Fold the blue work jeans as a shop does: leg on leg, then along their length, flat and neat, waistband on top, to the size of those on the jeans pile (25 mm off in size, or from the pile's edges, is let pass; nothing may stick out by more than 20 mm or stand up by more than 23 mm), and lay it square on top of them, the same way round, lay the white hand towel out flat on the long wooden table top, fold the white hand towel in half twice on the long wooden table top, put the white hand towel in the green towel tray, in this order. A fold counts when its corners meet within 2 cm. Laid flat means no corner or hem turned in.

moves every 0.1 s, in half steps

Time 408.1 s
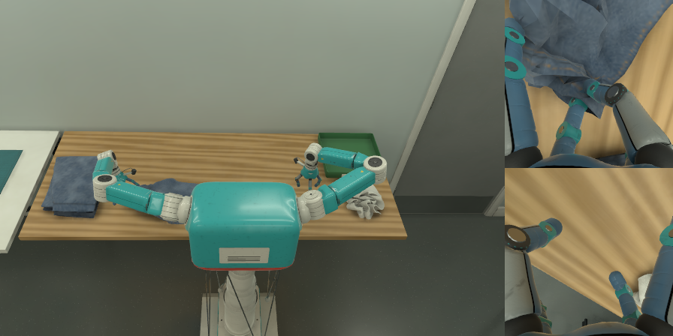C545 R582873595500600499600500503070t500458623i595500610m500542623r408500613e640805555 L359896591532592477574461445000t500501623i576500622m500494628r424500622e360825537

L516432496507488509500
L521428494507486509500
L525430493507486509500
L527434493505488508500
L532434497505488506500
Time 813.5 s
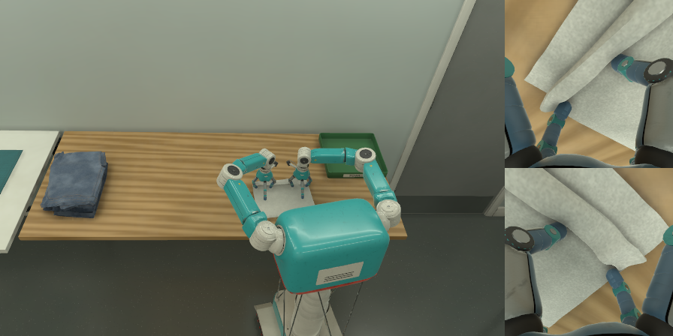C545 R578904622500600500600500506060t500463623i596500609m500536623r404500608e648839605 L530905618499600500600501506060t500537623i596500609m500463623r404500609e488831563

R496496519 L499498512
R497498514 L499498512
R497498510 L499496508
R499498506 L498496504
hold
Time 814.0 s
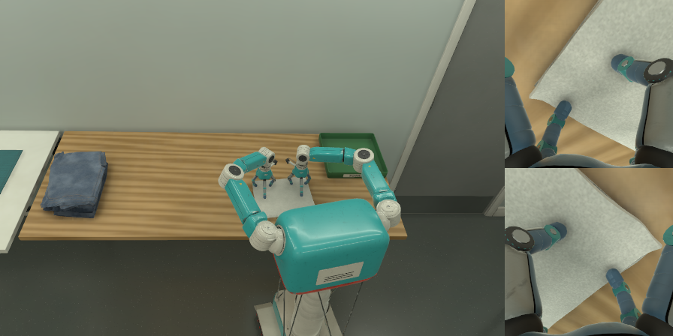C545 R577904626500600500600500506060t500463623i596500609m500536623r404500608e646840605 L530905620500600500600500506060t500537623i596500609m500463623r404500609e489832564

R500496500
hold
hold
R502492498t500504500m500496500 L500492498t500496500m500504500
R502488500t500505500m500495500 L500486498t500495500m500505500
R500480500t500505500m500495500 L500478496t500495500m500505500
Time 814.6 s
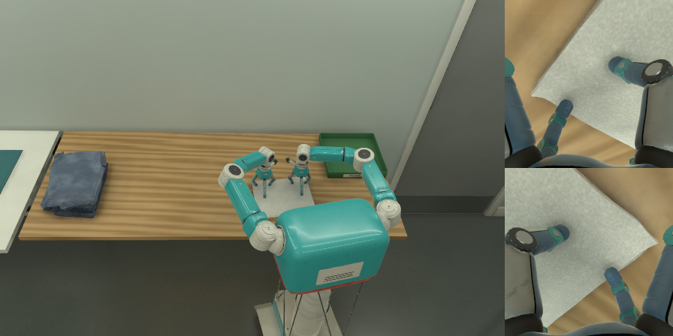C545 R577902626500600500600500506053t500467623i596500609m500533623r404500608e646839605 L530904620500600500600500506053t500533623i596500609m500467623r404500609e489831564

R500474500t500505500m500495500 L501472494t500495500m500505500
R500470500t500508498i499500501m500488497r501500501 L501468492t500496499m500506499
R500470502500502500500t500502500i500500499m500498500r499500500 L501468488500498500500t500486495i498500502m500520493r503500503
R502474504500514500500t500508498i499500501m500489497r502500501 L504474479500486498500t500496499i499500500m500506499r501500500
R505480506500528500500t500498501i501500499m500503501r500500499 L507478473500472498500t500502502i500500499m500496502r500500499
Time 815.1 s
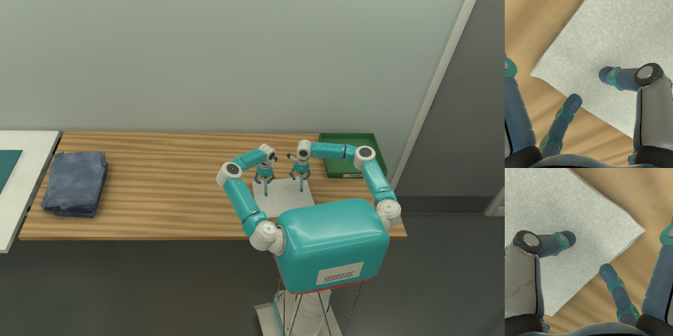C545 R577896627500600500600500502038t500474622i595500610m500525622r404500609e646836604 L530897618500600500599500510028t500522620i595500610m500481620r405500610e487827562

R509484507500534500500 L514478462500464500500e491472487
R515484508500536500500 L519480454500462500500i502500498r497500497e490468485
R519484510502536500500 L526482445500462500500t500502500i502500498r497500497
R519484510502536500500 L530484441500462500500i502500498m500499500
R521486510500536500500 L534486440500462500500
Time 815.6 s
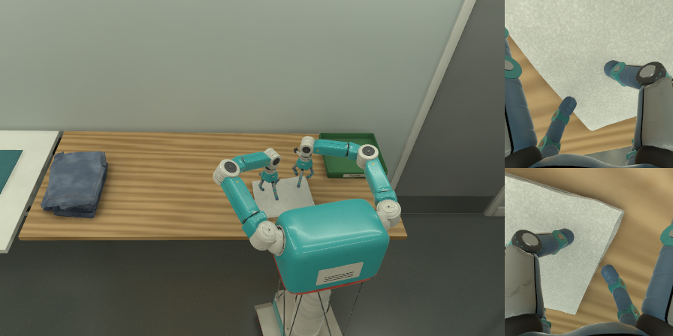C545 R581892630500600500594500466043t500472623i595500610m500528623r407500611e649834605 L537893603500600500588500547044t500529623i592500612m500472623r407500612e485819558

R521488510500538500500 L538486442500462500500i502500498
R519490508500538500500 L543488445500462500500i502500498
R517492506500536500500 L543490449500462498500i502500498
R513492505500536500500 L544492461500462498500
R506494501500536500500 L543494473500462500500
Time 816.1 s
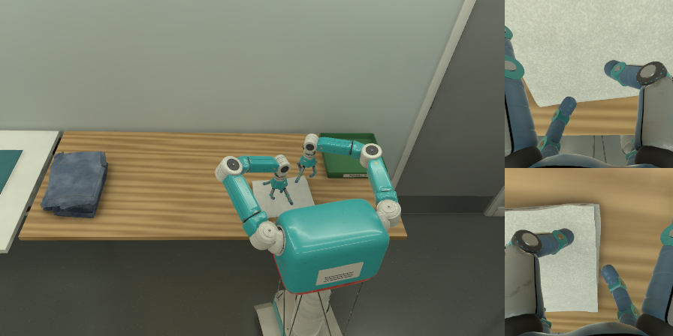C545 R585891632500600500577500436043t500472623i595500610m500528623r407500611e653832605 L548891591500600501567499574044t500529623i590500614m500471623r408500612e487814557

R504496500502534500500 L544496481500462500500i504500497e536486514
R502498500502532500500 L547498489500460498500e540488516
R500498498500530500500 L552498493500462498500e546488517
R500498498500530500500 L558498494500462500500i503500497e550492519
R502498498500530500500 L564496493500462500500i503500497e556494520
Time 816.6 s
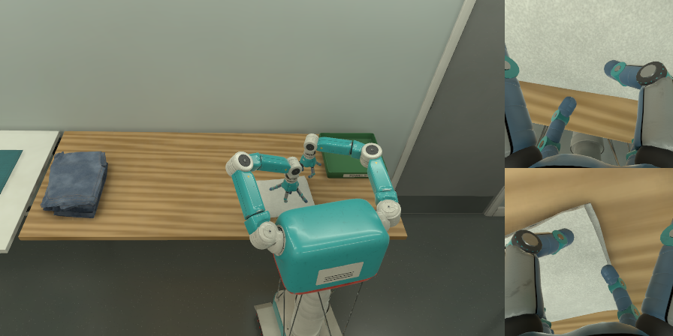C545 R586891632500600500554500416043t500472623i595500610m500528623r407500611e653832605 L562891588500600500536500593044t500529623i593500611m500471623r408500612e498810561

R502498498500530500500 L568498495500462500500i503500497e558494518
R500498496500530500500 L570498497500462500500
R500498496500530500500 L574500496500462500500
R499498494502530500500 L574500498502464498500
R499498494502528500500 L572502498502466498500
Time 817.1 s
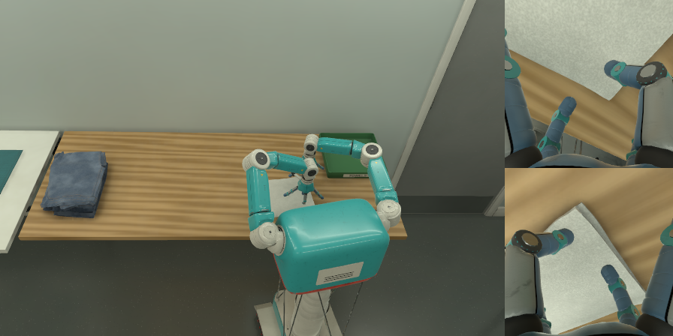C545 R586891632500600500531500405043t500472623i595500610m500528623r407500611e653831605 L579891588500600500505500600044t500529623i593500611m500471623r408500612e516809565

R500498496500522500500 L562500500500470500500
R500498496500518500500 L552500499500476500500
R500498496500514500500 L538500498500484500500
R498498496500510500500 L524498498500490500500
L512496499
